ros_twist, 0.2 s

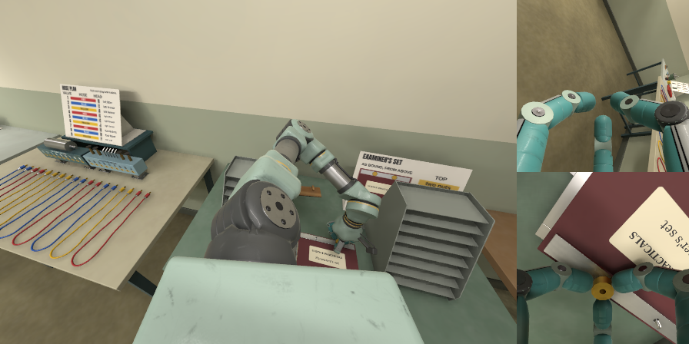R -253 -413 88, 0 0 -100, 100 1 0, 21, tips 0 -19 132, 16 9 132, -16 9 131. L 461 287 162, 94 0 -34, 34 0 94, 17, tips 0 17 147, 14 -9 147, -15 -8 147. Base. Head -86 42. Camera 27 -84 727, 5 -74 -67, -100 -7 0

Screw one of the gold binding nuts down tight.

right_twist: {linear: {x: 0.000, y: 0.000, z: 0.000}, angular: {x: 0.00, y: 0.00, z: 0.00}}
right_gripper: {position: 0.031}
right_thumb: {thumb_x: 0.000, thumb_y: -0.014, thumb_z: 0.004}
right_index: {index_x: 0.017, index_y: 0.012, index_z: 0.004}
right_middle: {middle_x: -0.017, middle_y: 0.009, middle_z: 0.004}
left_twist: {linear: {x: 0.000, y: 0.000, z: 0.000}, angular: {x: 0.00, y: 0.00, z: 0.00}}
left_gripper: {position: 0.017}
left_thumb: {thumb_x: 0.000, thumb_y: 0.000, thumb_z: 0.000}
left_index: {index_x: 0.000, index_y: 0.000, index_z: 0.000}
left_middle: {middle_x: 0.000, middle_y: 0.000, middle_z: 0.000}
cmd_vel: {linear: {x: 0.000, y: 0.000}, angular: {z: 0.00}}
head: {pan: 0.00, tilt: 0.00}
